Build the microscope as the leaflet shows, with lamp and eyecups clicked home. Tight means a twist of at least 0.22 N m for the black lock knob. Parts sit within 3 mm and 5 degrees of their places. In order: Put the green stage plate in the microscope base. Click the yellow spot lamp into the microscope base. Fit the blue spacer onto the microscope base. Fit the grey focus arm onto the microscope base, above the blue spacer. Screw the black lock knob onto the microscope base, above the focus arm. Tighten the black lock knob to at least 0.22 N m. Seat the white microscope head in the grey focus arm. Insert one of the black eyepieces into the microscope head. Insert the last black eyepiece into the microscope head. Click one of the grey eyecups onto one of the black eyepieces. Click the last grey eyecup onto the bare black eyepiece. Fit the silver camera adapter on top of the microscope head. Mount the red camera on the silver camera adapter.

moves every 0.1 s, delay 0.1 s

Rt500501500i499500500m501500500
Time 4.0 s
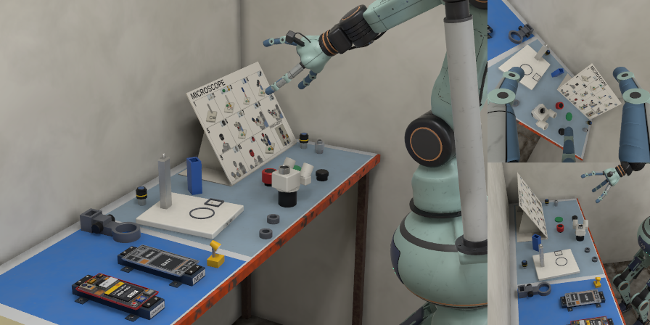C522 R523632730430556545534471589142t500418647i571541647m429541647e624563646

R500498500t500512500i490494500m510494500
R499496500500499499500
R497495498500498497500t500510499i491495499m509495499
R495495496501498495500t500507499i491495499m509495499
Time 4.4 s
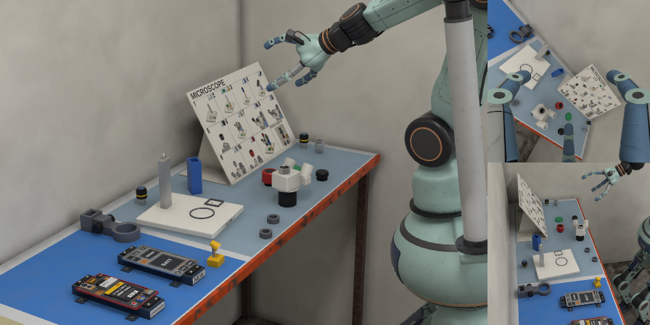C522 R523631730430557544532470590123t500430647i560535647m440535647e625563646

R492498496501498494500t500506500i490495500m510495500
R488502496501497493500t500505500i490494500m510494500
R485510498501496490500t500506500i489494500m511494500
R482519502501494488500t500507500i490494500m510494500
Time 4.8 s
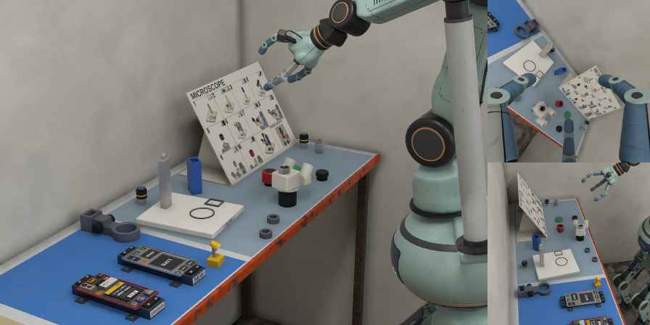C522 R518632728436564542524465591099t500438646i548528647m452528647e623561652

R483527510501493486500t500508500i490494500m510494500
R485534519501492484500t500509500i496497500m504497500
R490537528500492485500t500509500i496497500m504497500
R495537535499492486500t500509500i497498500m503498500
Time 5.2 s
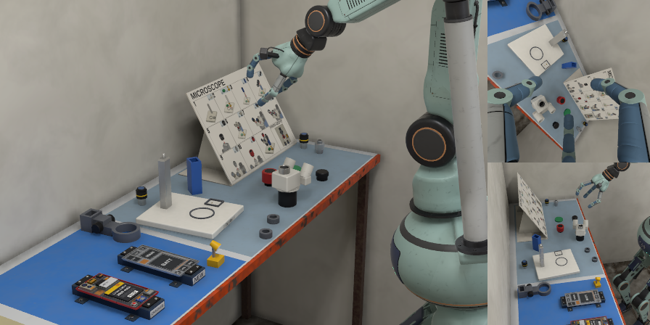C522 R512647736447577535505461592080t500449646i540523647m460523647e606559664

R501535539499492487500t500501500i498499500m502499500
R505533540499493489500t500513498i481489495m519489495
R507532543499493489500t500504500i499500500m501500500
R508530543499494490500t500516498i485491496m515491496
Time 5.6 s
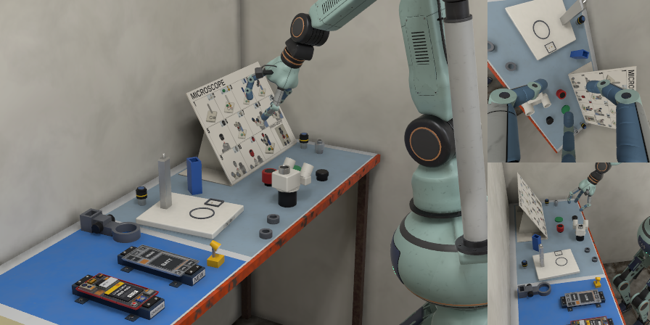C522 R514662753458587528487464593056t500459646i529517645m471517645e588562680

R510530544499494491500t500498501i508505502m492505502
R512528543499494491500
R513528543498494491500
R513528542498495492500
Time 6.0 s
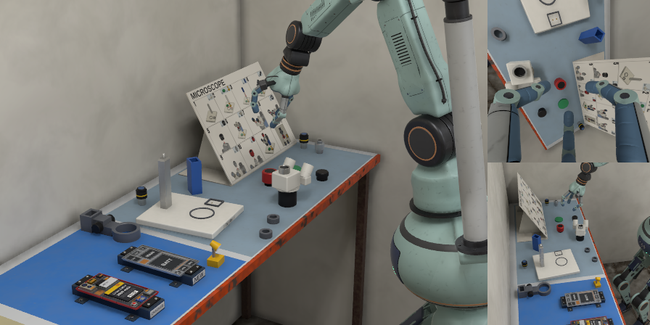C522 R520675773469593521473470592067t500458647i536521647m464521647e577569698

R513528542498495493500
R514528542498494492500
R515529542498494492500
R514530542498495493500
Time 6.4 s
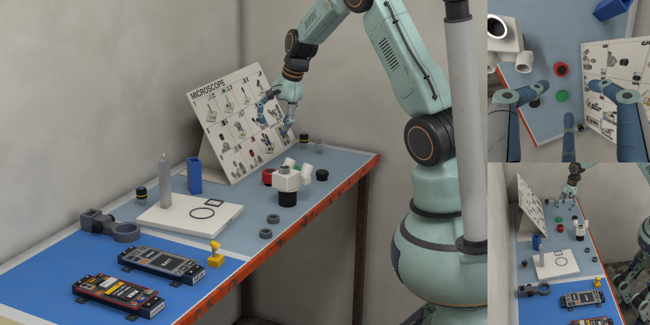C522 R526688791478597514462478590069t500458647i537521647m463521647e572580716

R514531540497495493500
R514532538497494492500
R514536536497494492500
R513540533496494492500
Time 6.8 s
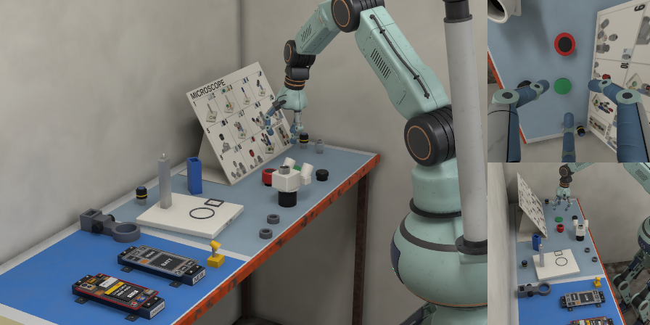C522 R533702808489599507452488587069t500458647i537521647m463521647e569597734

R510540527496494493500
R507539519497494493500
R504532511498495495500
R501523504499497497500
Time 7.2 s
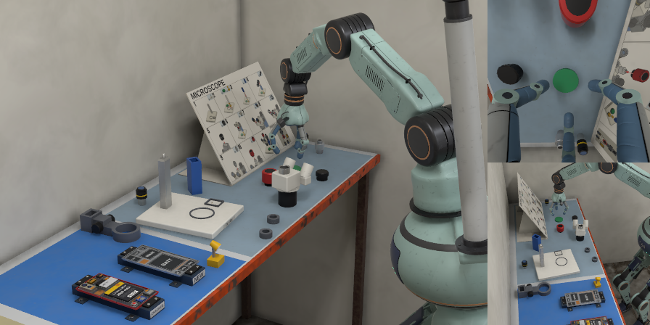C522 R537719817499600500444499583069t500458647i537521647m463521647e567615745

R500512501
R500505500500499499500
R500502500
hold
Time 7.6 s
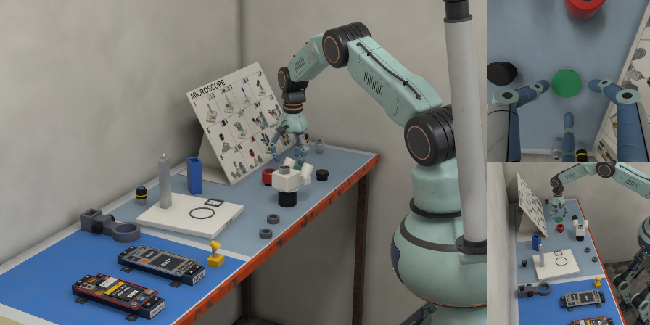C522 R537723817500600500442500582069t500458647i537521647m463521647e566618746

hold
hold
R500507496
R500514493
R499516494
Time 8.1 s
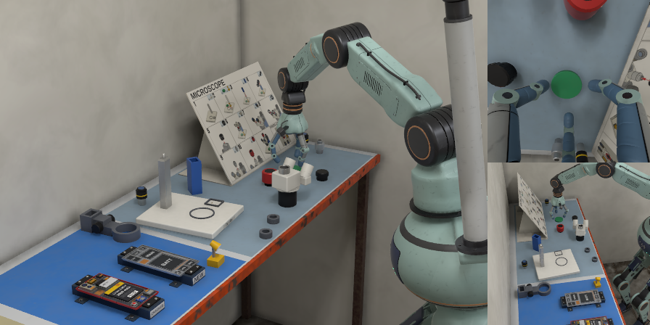C522 R537725816500600500442500582069t500458647i537521647m463521647e566619746

R500514497
R500509499
hold
hold
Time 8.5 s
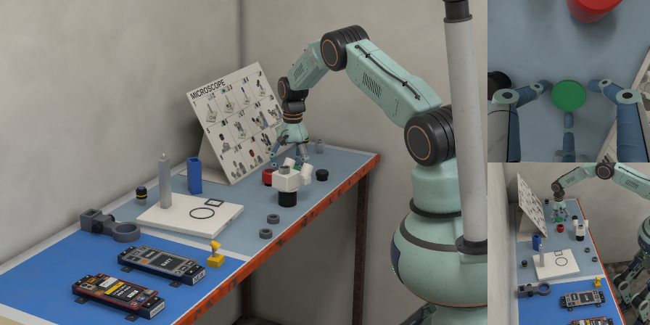C522 R537729815500600500442500582069t500458647i537521647m463521647e565620746

Rt500505500i496497500m504498500
hold
R500501500t500505500
Rt500505500i496498500m504497500
Rt500505500i495498500m504497500
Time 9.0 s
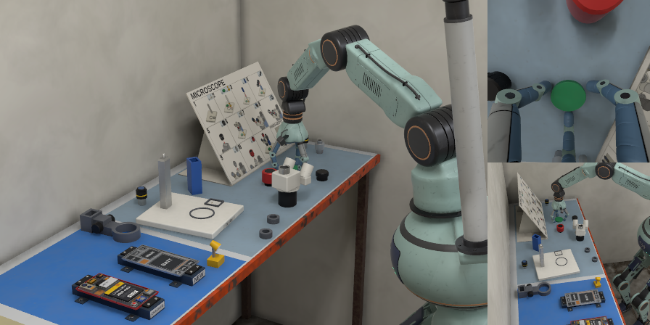C522 R537729815500600500442500582061t500462647i534519647m466520647e565620746

Rt500505500i495498500m504497500
Rt500505500i496498500m505498500
R500501500t500502499i498499499m502499499
Rt500505498i494496498m506496498
Rt500507498i491495497m509495497
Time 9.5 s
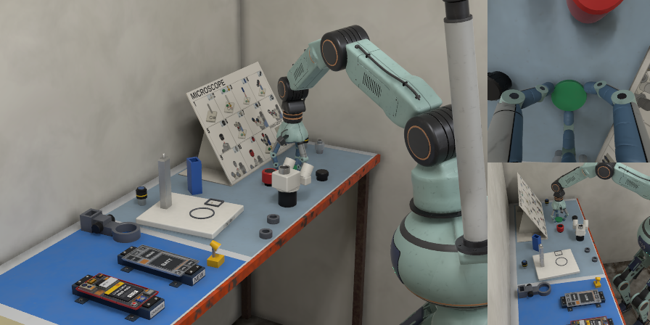C522 R537729815500600500442500582053t500466646i530517646m469518646e565620746

R500500500
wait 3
R499491499
R497481497
R491472490
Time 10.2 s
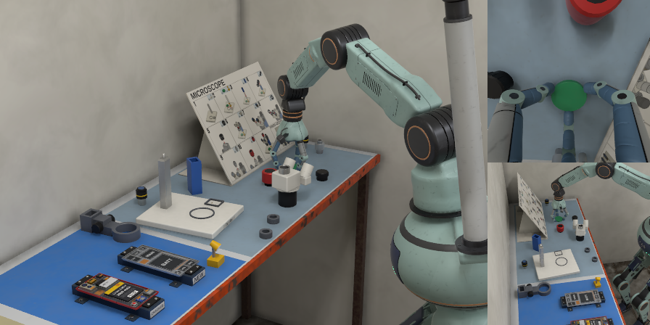C522 R536725814500600500442500582053t500467646i530517646m469518646e565617745

R483469481
R475472472
R470477465
R468483462
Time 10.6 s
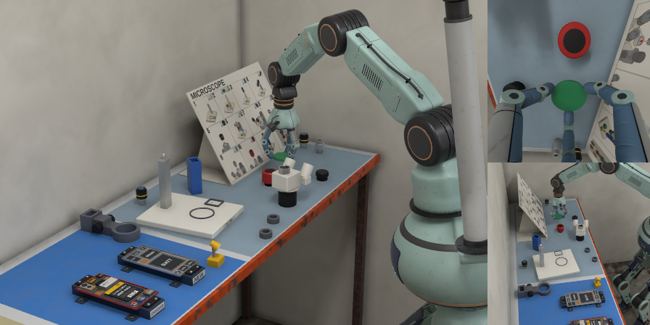C522 R526713803500600501442500582053t500467646i530517646m469518646e561606736

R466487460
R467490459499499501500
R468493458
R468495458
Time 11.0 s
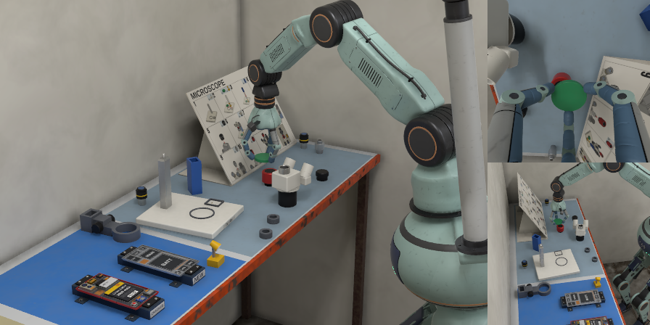C522 R511709784499600500442499581053t500467646i530517646m469518646e555599725

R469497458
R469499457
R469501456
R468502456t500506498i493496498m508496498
